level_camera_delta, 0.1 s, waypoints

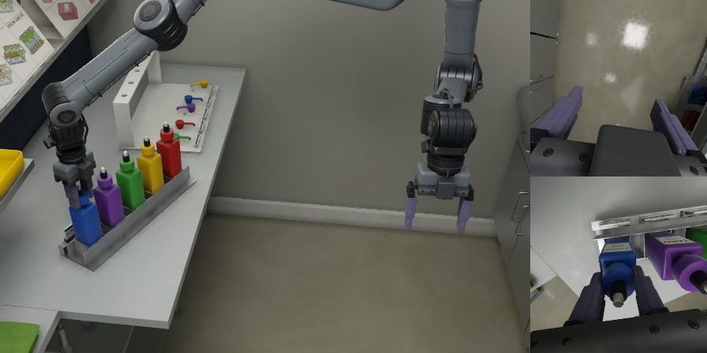R -456 991 1235, 1 100 0, 47 0 88, 39. L 351 823 954, -1 99 -17, -100 0 7, 94. Base. Camera 1183, 1 60 80, 100 -1 0

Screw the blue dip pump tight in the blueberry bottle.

R499499502501501501511 L500501501500500500500 B500500500
